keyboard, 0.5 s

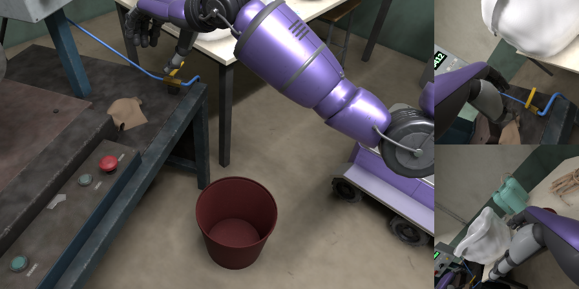R 503 321 1233, -91 19 -37, -35 11 93, 168, tips 26 -18 216, 37 182 218, 7 183 219, -22 184 213, -49 181 180. L -169 506 837, -44 89 11, 52 36 -78, 79, tips 26 -30 218, 36 -135 219, 7 -135 219, -22 -136 213, -48 -140 191. Camera 1208, 0 73 68, 100 0 0

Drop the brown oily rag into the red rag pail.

L> a64 f14 s93 k7 e9 j1
